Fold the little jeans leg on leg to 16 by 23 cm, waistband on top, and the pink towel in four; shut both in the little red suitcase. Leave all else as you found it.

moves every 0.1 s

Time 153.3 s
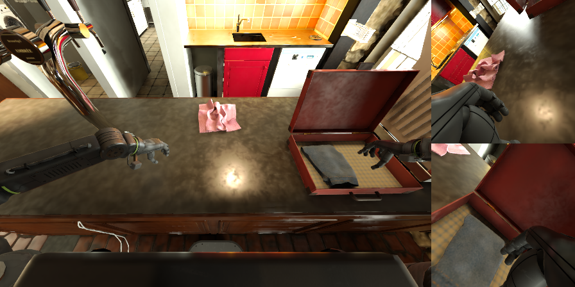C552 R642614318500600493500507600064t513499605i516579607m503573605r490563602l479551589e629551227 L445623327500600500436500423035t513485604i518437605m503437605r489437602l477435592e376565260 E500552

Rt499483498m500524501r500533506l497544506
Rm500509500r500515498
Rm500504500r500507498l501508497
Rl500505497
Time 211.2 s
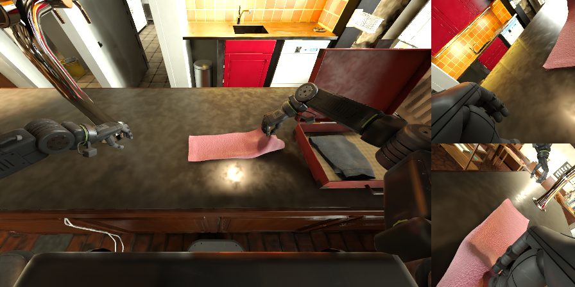C552 R557616353498600500400498490001t513524604i518538604m503537604r489538603l477540592e605560289 L415605334507598516459517411033t513483605i517438605m503438605r490438602l477436592e370551240 E500552

R476474497
R478479497500500499500
R482484498
R489490498
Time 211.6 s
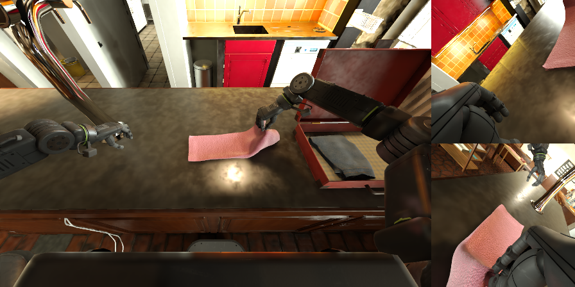C552 R548607352500600500400500491001t513524604i518538604m503537604r489538603l477540592e603557291 L415605334507598516459517411033t513483605i517438605m503438605r490438602l477436592e370551240 E500552

hold
hold
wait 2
R500500499
hold
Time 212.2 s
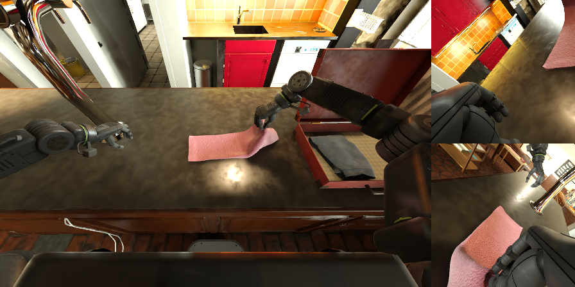C552 R547606352500600500400500491001t513524604i518538604m503537604r489538603l477540592e603557291 L415605334507598516459517411033t513483605i517438605m503438605r490438602l477436592e370551240 E500552

hold
hold
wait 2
R495496498500500499500
R488492498
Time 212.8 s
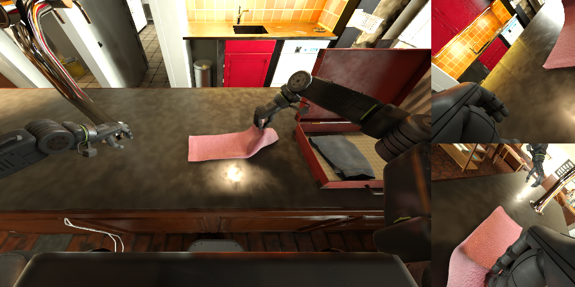C552 R546606352501600500400501491001t513524604i518538604m503537604r489538603l477540592e603557291 L415605334507598516459517411033t513483605i517438605m503438605r490438602l477436592e370551240 E500552

R479488497500500498500e491491508
R472486497500500498500e488490510
R466486496501500497500e484487514
R462487497501500497500e482490513
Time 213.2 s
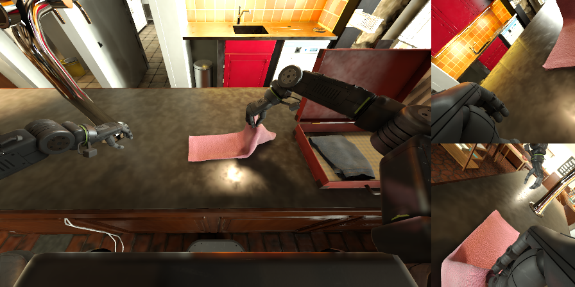C552 R536601351504600500400504491001t513524604i518538604m503537604r489538603l477540592e599553294 L415605334507598516459517411033t513483605i517438605m503438605r490438602l477436592e370551240 E500552

R460490496501501497500
R458492496500501497500
R458496496500501497500
R458499496500500497500
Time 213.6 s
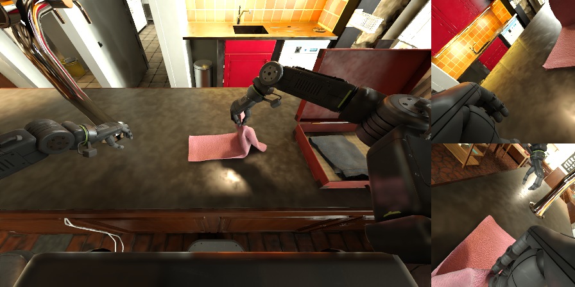C552 R521599351508600500401508492001t513524604i518538604m503537604r489538603l477540592e592551300 L415605334507598516459517411033t513483605i517438605m503438605r490438602l477436592e371551240 E500552

R459503496501500497500
R459506496501500497500e470497515
R461510496501500497500e469499514
R462513496501500497500e467500513
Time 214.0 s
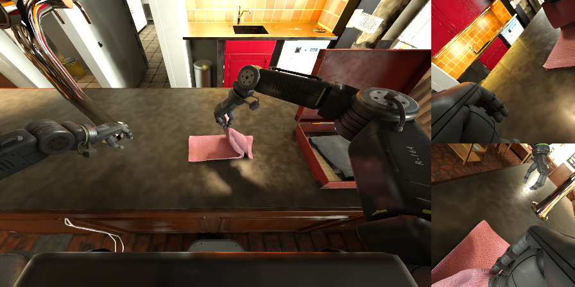C552 R507602350512599500401512492001t513524604i517538604m503537604r489538603l477540592e582550305 L415606334507598516459517411033t513483605i517438605m503438605r490438602l477436592e371551240 E500552

R464516497501501497500
R466519497501501497500
R468521497501501497500
R471524496501500497500
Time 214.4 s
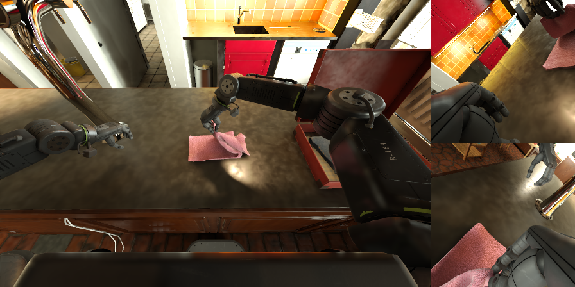C552 R496609349516599501402516492001t513524604i518538604m503537604r489538603l477540592e571552308 L415606334507598516459517411033t513483605i517438605m503438605r490438602l477436592e371551240 E500552

R475526497501500497500
R478528497501500497500
R482528497501500497500
R485527497501500497500e476510502
